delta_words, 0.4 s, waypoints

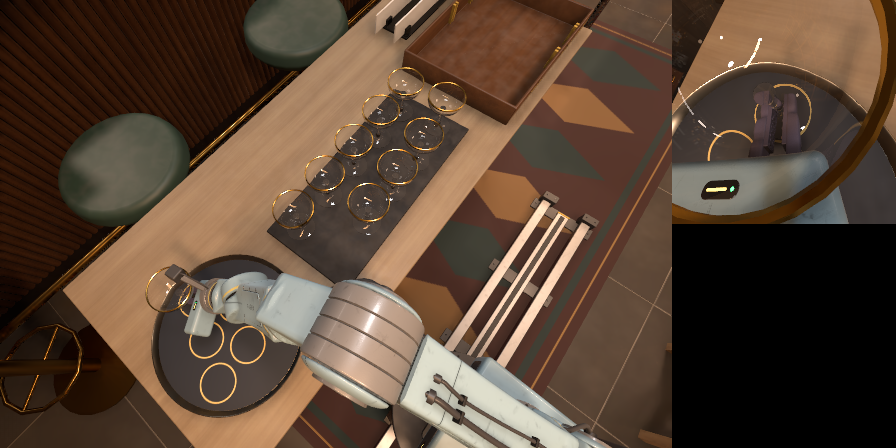R -350 691 124, -83 54 14, 16 0 99, 8. Base. Camera 731, -5 93 38, 100 5 0

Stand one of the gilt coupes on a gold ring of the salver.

R down 11 near 1 close 8
